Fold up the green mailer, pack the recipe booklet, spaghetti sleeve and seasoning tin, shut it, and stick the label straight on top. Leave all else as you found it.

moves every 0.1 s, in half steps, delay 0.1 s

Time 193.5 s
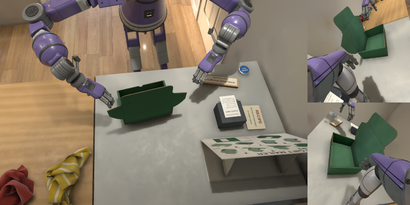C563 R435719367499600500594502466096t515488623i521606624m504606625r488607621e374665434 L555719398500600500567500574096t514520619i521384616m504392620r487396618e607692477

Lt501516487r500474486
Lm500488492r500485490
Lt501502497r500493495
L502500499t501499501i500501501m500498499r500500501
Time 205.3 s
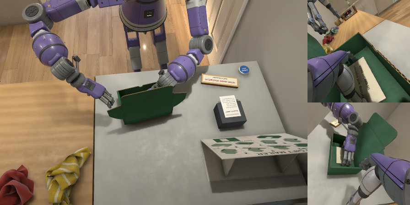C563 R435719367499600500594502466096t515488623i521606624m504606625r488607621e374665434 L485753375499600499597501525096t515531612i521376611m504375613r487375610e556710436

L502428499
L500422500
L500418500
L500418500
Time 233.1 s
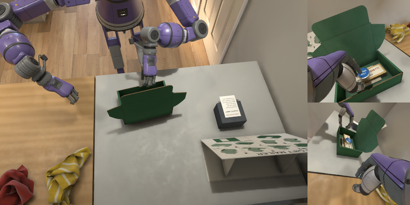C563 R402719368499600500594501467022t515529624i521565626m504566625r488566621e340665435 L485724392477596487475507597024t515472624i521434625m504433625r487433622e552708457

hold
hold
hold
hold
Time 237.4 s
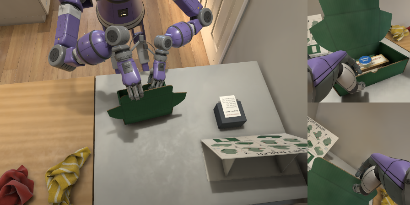C563 R482684354515596477524474407022t515529624i521565626m504566625r488566621e403681393 L492741398461590483475507597024t515472624i521434625m504433625r487433622e560708481

Rt500502500i500496500m500498500r500498500 Lt500498500i500503500m500503500r500504500
Rt500505500i500494500m500496500r500496500 Lt500496500i500505500m500505500r500506500
Ri500494500m500495500r500496500 Lt500496500i500505500m500505500r500506500
Rt500504500i500494500m500495500r500495500 Lt500496500i500505500m500505500r500506500
Rt500503500i500494500m500495500r500495500 Li500505500m500505500r500506500
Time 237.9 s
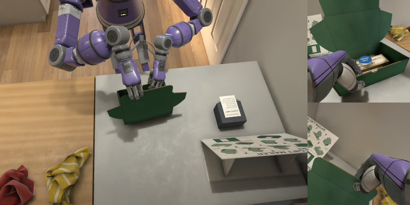C563 R482684354515596477524474406011t515533624i521558626m504561625r488561621e403681393 L492741398461590483475507597014t516468624i521439625m504439625r487440622e560708481

Rt500503500i500494499m500495500r500495500 Lt499497500i500505500m500505500r500506500
Rt500503500i500494499m500495500r500495500 Lt499497500i500506500m500505500r500506499
Rt500504500m500495500r500495500 Lt500496500i500506500m500505500r500506499
Rt500504500i501500500m500495500r500495500 Lt500496501i500506500m500505500
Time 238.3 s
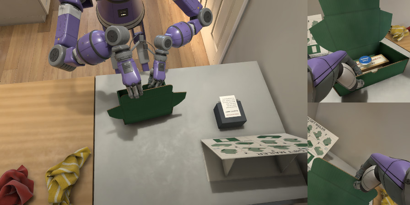C563 R482684354515596477524474407002t515536624i521553625m504554625r488554622e403681393 L492741397461590483475507597004t515465624i521446626m504445626r487447622e560708481

Rt500507497i500496498m500499499r500494500 Lt500496500i500501499r501500500
Rt502524489i499485493m500495496r500496498 Lt500495500i500500499m500501499
Rt505538478i498477488m501490494r501493497 Lt501491497i499508497m500503498r501502499
Rt506541475i496476487m501489494r501492496 Lt503474488i498517492m501508495r500503498
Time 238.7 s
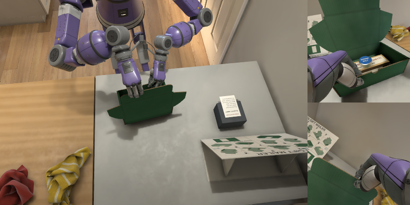C563 R482684354515596477524474407000t516539623i523551625m505552624r487552622e403681393 L492741397461590483475507597000t515462625i521448626m504448625r488447621e560708481

Ri496475486r501493497 Lt506460476i498526486m501513493r500505498
R501498502497500499500r502492496 Lt507456472i496526486r500504498
R500500504483500496500 L500498500500500500500t506456472i494525486
R498502508471500492500 Lt507457473i497526485m503512494r501504498
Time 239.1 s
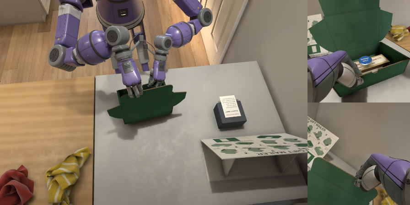C563 R483684354515596475524472407000t515540623i521551625m506552624r487552622e403681393 L492741398461590483475507597000t515461624i521450626m502450624r487449621e560708481

R495502510470500491500 L500500500
R495502510477502494500
R497502509480502494500
R498502511480500494500
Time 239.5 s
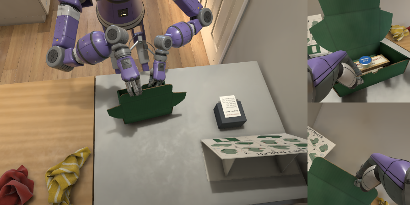C563 R482684355520587456522452415000t516540623i521552625m506552624r488552622e398686396 L492741397461590483476507597000t515461624i521450626m502449625r488449621e560708481

R495504515473500491500
R494508520467502490500e475524516
R493512526463502491500t506538477i498473485
R492516529463502491500
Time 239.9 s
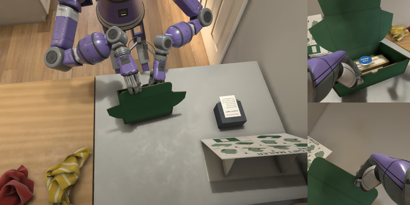C563 R481684359525574438519433428000t516541623i521552625m506553625r488553622e393691399 L492741397461590483476507597000t515461624i521449626m502449625r488449621e560709481

R493524530466500491500
R492530529471500492500
R495536525482500495500
R495544522t506536478i498471484m499487493r501490495e489522519
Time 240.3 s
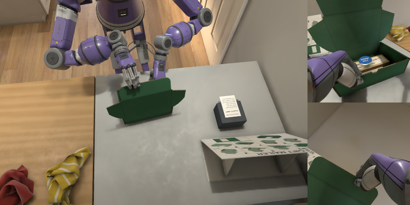C563 R479687365530557423515418445000t516542622i521553626m506553625r488554622e388698405 L492741398461590483476508597000t515461624i521449626m502449625r488449621e560709481

R496552517500502500500e492520517 Lt506458473i497528484m504513492r501505498
R499554510t504528486i498478489m497489494r501492496e495520518
R500552507507502503500t501511496i499493498m497497499r501498500e495518515
R500548507511500502500t500502499i500503501m499502501r500502501e496514512
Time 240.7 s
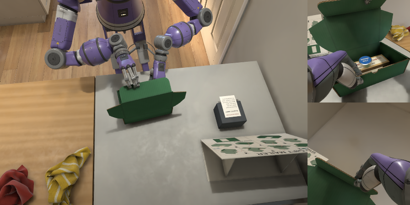C563 R479695368529556423514418445000t515538624i521551625m505552624r487551621e387701408 L492741397461590483476507597000t515461624i521450626m501449625r488449621e560709481

R498550504512500504500t501502499i500504501m501503501r500504501e498512511
R500550500512502504500t501503498i500504500m501502500r500503500e498510508
R501548494513502506500t501503498i500503499m501501499r500502500
R503546491514500503500t500500498i500506499m501502499r500506500
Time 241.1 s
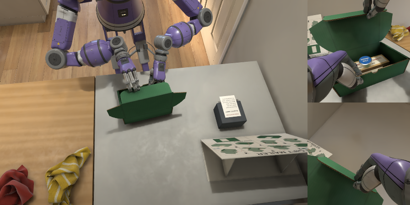C563 R478703369528562427516422440008t515535624i521556626m507560626r487556622e386703410 L492741397461590483475507597000t514461624i521449626m501449625r488449621e560709481

R505542490514500503500t500493500i500510500m499506499r501510499
R503532491514500503500t500491501m498506499r500508499 Lt504467483i497521489m503511494r501504498
R499500503518500505500t500495501m498504499 Lt501488496i499507497m501504498r500501499
R495466518523500506500t500498501i500501500m498501499 Lt500501500i500499500m500499500r500499500
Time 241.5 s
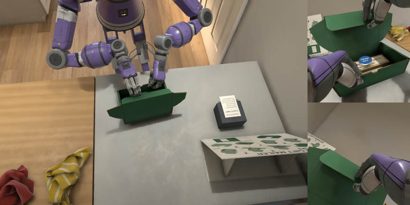C563 R479708369527569433517428433023t515529624i521565626m506568625r487566621e386704410 L492741397461590483475507597000t515461624i522449626m501449625r488449621e560709481

R494426520530500509500m497500500e527464461 Lt500501500i500499500r500498500
R491408513534500509500e537450450 Lt500501500i500499500m500498500r500498500
R474422500536498501500m498499500e506452465 Lt500501500i500498500m500498500r500498500
R455450489538498492500m500498501 L503494501t500505500i500492500m499493500r500494500
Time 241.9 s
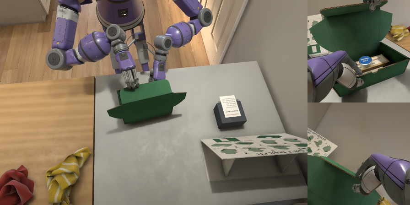C563 R476693372525584451520446418023t515528624i521565626m503568625r487566621e390695403 L492741398461590483475507597002t515464624i522447626m501447625r487446621e560709481

R440464481536498486500m501498501 L519462504t500511500i500487500m500489500r499489501
R440468481535498484500 L539432506499498503500t500509500i499490499m501490500r500490501e542450502
R441474479535498484500 L563430502497496509500t501504500
R439484475533498481500 L579444497495494518500m502497501
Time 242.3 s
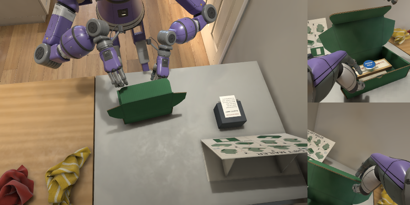C563 R465686369533590471517464408022t515528624i521565626m504566626r487566621e381691404 L498731398459590482474507596022t514473624i521435625m502436625r487436622e565704481

R435500466526500474500 L589456495495492525500t500499500r500499500
R430516457520502468500 L594462492493490526500t500499500
R427526449518504465500 L598464489491488527500m501500500
R429530448518504465500e422486571 L593464485491488527500
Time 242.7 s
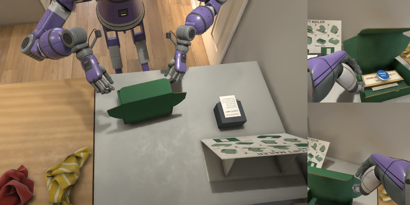C563 R451687362551585488511479403022t515528624i521565626m504566626r487566621e364688414 L516722396446580475467506594022t515472624i521435625m503434626r487434622e576686492

R434532450516504466500 L582468469491490527500
R439538449516504466500 L573472451491490527500
R458552449516504466500 L562476434491488527500
R478566450515506464500 L555476422492488529500
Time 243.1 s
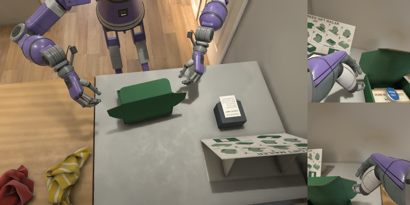C563 R438694352571570496504489401022t515528624i521565626m504566626r487566621e351686427 L533714388433567466458504591022t515472624i521435625m504434626r487434622e580673497

R490578452515506464500 L550478415492488529500
R495576456514506467500 L548480419493490526500
R497546473509504480500 L528488451495494515500
R499518491
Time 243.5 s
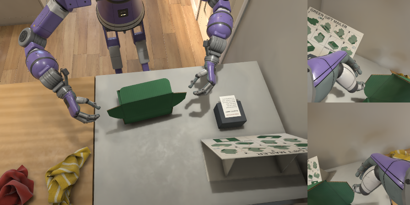C563 R437709342587550499499500400022t515528624i521565626m504566626r487566621e355696430 L543709370424550458451500587022t515472624i521435625m504434626r487434622e578682486

hold
L499502503
hold
R503500501 L499502498
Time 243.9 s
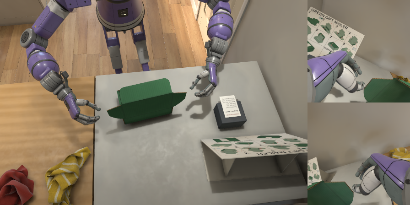C563 R437709342587550499499500400022t515528624i521565626m504566626r487566621e355696430 L543709370425550458451500587022t515472624i521435625m504434626r487434622e578682486

R515500505500502500500 L485500495500498500500
R527500509500504500500 L472500490
R536500512 L463500486e495512484
R541500512 L459500488
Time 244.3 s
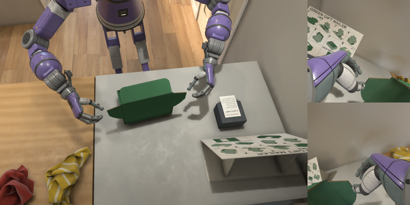C563 R441709343587550497497500400022t515528624i521565626m504566626r487566621e356697430 L539709368425550457450500587022t515472624i521435625m504434626r487434622e577683485

R545500511 L456500488
R541500509 L459500488
R525500505 L474500493
R508500502
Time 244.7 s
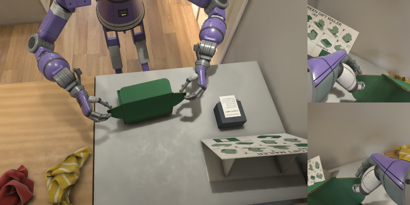C563 R450709346587550497497500400022t515528624i521565626m504566626r487566621e362702428 L530709366425550457450500587022t515472624i521435625m504434626r487434622e575688480

hold
Rt500502500i500497500m500497500r500497500 L500500500t500497500i500501501m500503500r500503500
R500500500t500505500i500494500m500494500r500495500 Lt500495500i500503501m500506500r500506500
Rr500495500 Lt500495500i500505500
Rt500504500i500494500m500494500r500495500 Lt500496500i500507500m500506500r500506500
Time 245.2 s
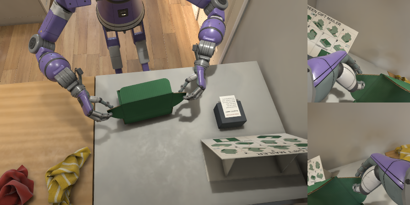C563 R450709346587550497497500400015t515531624i521561626m504561626r487562622e362702428 L530709366425550457450500587016t515468624i521436626m504439626r487438622e574688480

Rt500504500i500494500m500494500r500495500 Lt500496500i500506500m500506500r500506500
Rt499504500i500494500m500494500r500495500 Lt500496500i500506500m500506500r500506500
Rt499504500i500494500m500494500r500495500 Lt500496500i500507500m500506500r500506500
Rt500504500i500495499m500495499r500495500 Lt500499500m500503500r500502499
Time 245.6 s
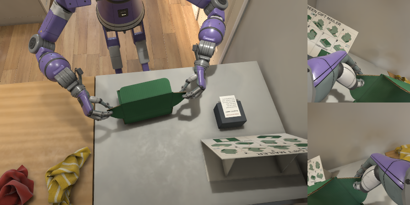C563 R450709346587550497497500400004t515536624i521555626m504555626r487556622e362702428 L530709366425550457450500587004t515464625i521444626m504446626r487445622e575688480

Rt500501499i500498499m500498499r500493500 Lt500494498i500503498m500501499r501503499
Rt501507497i500497498m500498498r501498499 Lt501489496i500504497m500502498r501503499
Rt501513495i500495498m500497498r501497499 Lt501485495i500505497m500503498r501503499
Rt502516494i500493497 Lt501487496m500503498r501504498
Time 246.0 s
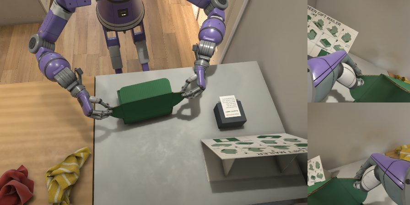C563 R450709346587550497497499400001t515536624i521551625m504552625r487553622e362702428 L530709366425550457450500587000t515463624i521448625m504447625r487445622e575688480

R499500503500502500500t501514495r500498499 L499500503500498500500t501487496i499506498m500505498
R500500514502512499500i499493497r500497499 L493500514500488500500
R498502530502522499500t501513496 L485502529501476502500r500503499
R501502542500530500500 L479502537501468502500
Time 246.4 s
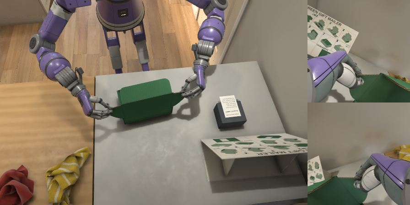C563 R450709347586550493492500400000t515538624i521551625m503552625r487553622e362705432 L529709368428550453446500584000t515462624i520449625m504447625r488446622e573692484

R506504546500536500500 L473504536500462500500
R514504548502538499500 L465504534500460500500e444578520
R521506548502538499500e569568551 L457504530499462503500e435580506
R530506547502538499500e585566547 L451506524499462503500e421584491
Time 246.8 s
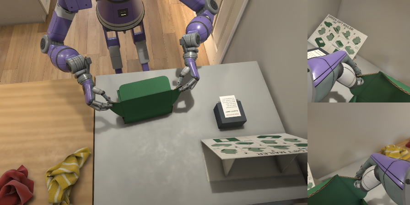C563 R450709356581550471467500406000t515538624i521551625m503552625r487552622e372718443 L525709375443551435425501566000t515461624i520448625m503447625r487447622e563707489

R536508546502540499500e601562547 L445508521501462502500e408584479
R538508537500538500500 L447508513500464500500e404574469
R538508530500534500500 L452508507500466500500e407560467
R531510525502528499500t499513495m501500500r500499500 L459510507501472502500
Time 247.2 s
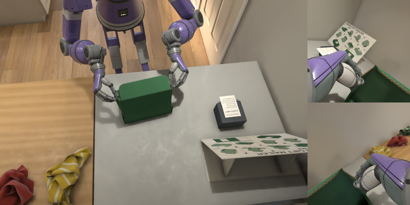C563 R455710362572550451444499417000t516537624i521553625m504551624r487550621e387727450 L517710379460550423411501546000t516462624i520446626m504448625r488449621e549719486

R525516527502522499500 L464516511501478502500
R511536543 L467536533501488502500
R499558558503502501500 L470558553t498488495e486508566
R495578558r500499500e455494581 L474578555e501498580
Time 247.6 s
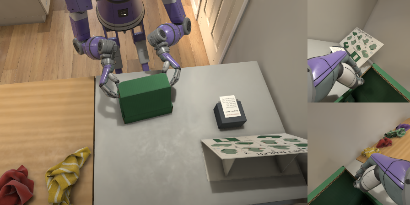C563 R457714370562549439430499429002t516537624i521555626m504553625r487549621e397731464 L512714384476549416404501528002t516462624i520443626m503447626r488449621e535726490

R497582547 L479580545e502494573
R501558528 L486558526
R505526511
Rt501512496i499487495r500499499
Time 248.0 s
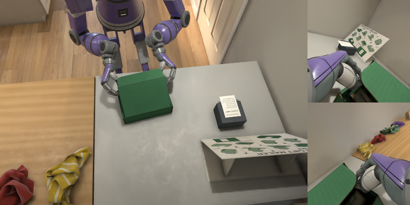C563 R455726378562549439430500429002t515537624i522556626m504553625r487548621e392730474 L509726392476549416404501528003t514463624i520443626m503447626r488449621e535726500

hold
R506508501 L493506500t501488497m501504498
R505512504t501510497m500499500 L492512503t501490497i500511496
R505518508t500507498i498491497 L492518505t501491497i500510496m501503498
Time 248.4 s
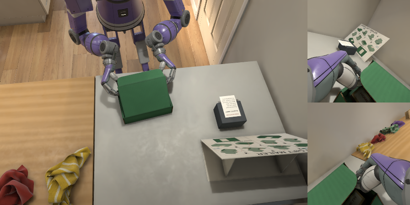C563 R455727379562549439430500429002t515537624i522556626m505553625r487547620e392730474 L509727393475549416404501529003t514463624i520443626m504447626r488449621e535725501

R504516507t500503499i499497499 L492516505t501491497
Rt500500499i500501500m500501500
R504504502t500499500i501501500m500502500r500502500 L494504499503504501500t501492498
Rt500499500i501501500m500503500r500503500 Li499510497
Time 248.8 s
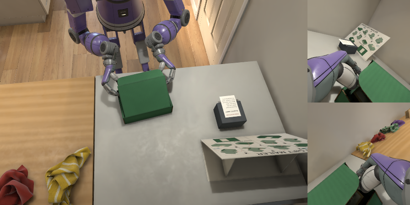C563 R455729379562550439430500428005t515536624i522558627m504553626r487548620e391729476 L509729393475549416404501529003t515463624i521443626m504447625r488449621e535725502

Rt500498500i500502500m500503500r500504500 Lm500502499
Rt500494500i500506499m500507500r500508500
Rt500492500i499508498m500510500r500511500
R502502499t500495500i499507498r500511501
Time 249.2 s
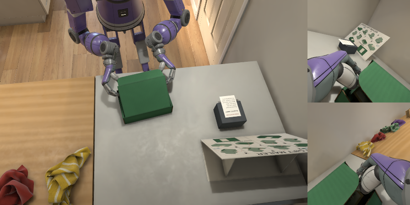C563 R455729380563550440431500428018t515530624i522565626m504561625r487556620e391729476 L509728393475549417404500529004t515464624i521443626m504447625r488449621e535725502

Ri498504499r500509501
R498500501500496500500t500498500i499503499m500503499r500507501
R486498516500486500500t500493501i499508500m500508500r500510501
R471494528500474500500t500487500i500513500m500513500r500513500
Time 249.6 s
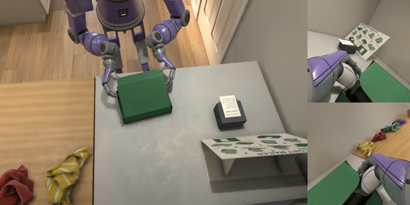C563 R455729380564550442432500426026t515527624i520570624m504567625r487566621e390729476 L509729393475549417404500529003t515463624i521444626m504447625r488449621e535725502

R464486518500466500500t500484500i500515500m500516500r500517500
R460482500499462503500t500488500i501509501e372434449 L496504500
R461480487500462504500i501503501
R463478486502462503500
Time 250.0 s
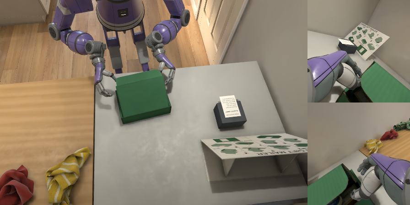C563 R447726383577551461455499411059t515510625i521585625m504584625r487584621e362715468 L509729393474550417405500530003t515463624i521444626m504447625r488449621e535725502

R471472485502462506500i500499500
R481466481502464511500
R495456474499470517500
R507448470498472523500 Lt502492498i500509497m500501500
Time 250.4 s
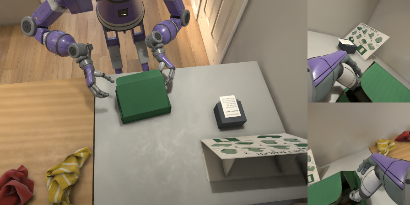C563 R443720381580556480477499403060t515509625i521584625m504584625r487585621e348699457 L508729393474550417405500530003t515463624i521444626m504447625r488449621e535725502

R514442467498472527500
R515444469498474527500
R521450477497476528500
R530456488495478529500
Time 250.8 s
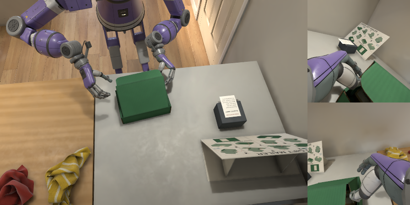C563 R446708374569573495499494400060t515509625i521584625m504584625r487585621e346683435 L508729393474550417405500530003t516463625i521444626m504447625r488449621e535725502

R543464501492482531500
R553474511490486533500
R560478519488488534500
R559482521487490532500
